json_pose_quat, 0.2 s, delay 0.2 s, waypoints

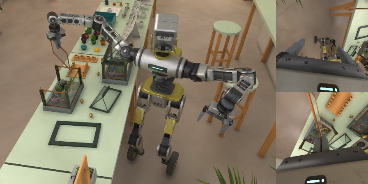R 106 -707 345, -1 1 -100, -88 48 2, 4. L 419 375 382, 0 -26 -97, 0 -97 26, 110. Base. Camera 1348 355 1315, -70 -27 -66, -39 92 4
{"right": {"position": [0.106, -0.707, 0.345], "rotation": [0.003, 0.509, -0.861, -0.009], "gripper": 0.004}, "left": {"position": [0.419, 0.375, 0.382], "rotation": [0.130, 0.992, 0.000, 0.000], "gripper": 0.110}, "base": [0.000, 0.000, 0.000]}

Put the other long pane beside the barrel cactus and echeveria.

{"right": {"position": [0.193, -0.715, 0.345], "rotation": [-0.002, 0.273, -0.962, -0.003], "gripper": 0.000}, "left": {"position": [0.418, 0.376, 0.382], "rotation": [0.127, 0.992, 0.000, 0.000]}}
